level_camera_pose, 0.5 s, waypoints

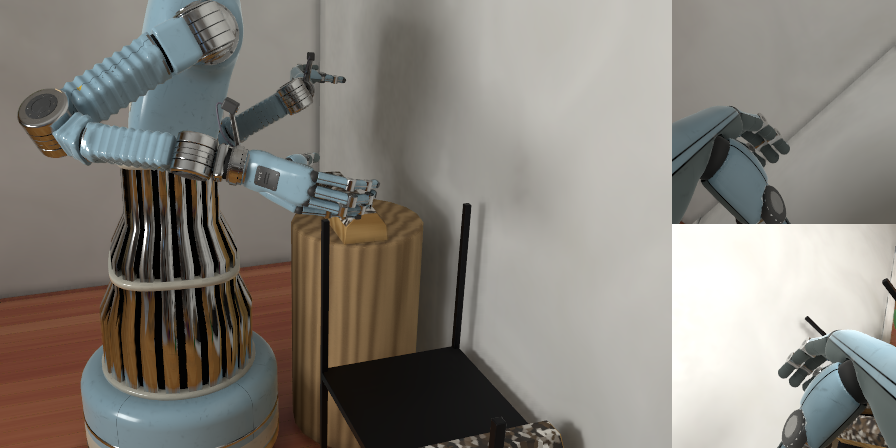R 14 414 1241, 65 12 75, 73 19 -66, 108, tips 16 23 126, 25 155 127, 7 155 127, -11 156 122, -28 156 103. L -20 405 2022, 84 7 53, 53 0 -85, 108, tips 16 -23 126, 25 -155 127, 7 -155 127, -11 -156 122, -28 -156 103. Camera 1254, 1 38 93, 100 -1 0
R503603560565512575573519434108t500500500i500500500m500500500r500500500l500500500 L495601756584507553553500415108t500500500i500500500m500500500r500500500l500500500

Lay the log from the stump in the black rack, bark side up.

R509609570562527574576504435108 L495601756584508553553500415108
